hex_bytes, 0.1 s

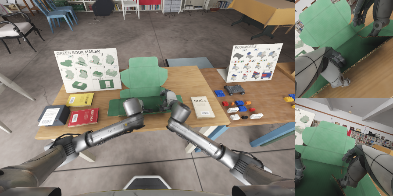R 94 610 490, -33 86 39, 14 -36 92, 64, tips 12 11 134, 25 91 135, 6 91 135, -11 92 131. L -41 660 417, 6 100 -6, 0 -6 -100, 48, tips 13 -19 135, 25 -83 135, 6 -83 135, -12 -83 131. Base. Head 0 50. Camera 681, 0 77 64, 100 0 0

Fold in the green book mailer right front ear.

7FD8387F183681C7C761B800800800800800800800800800800800800800800800800800800716800800800800800800800800800800800800800800800800800
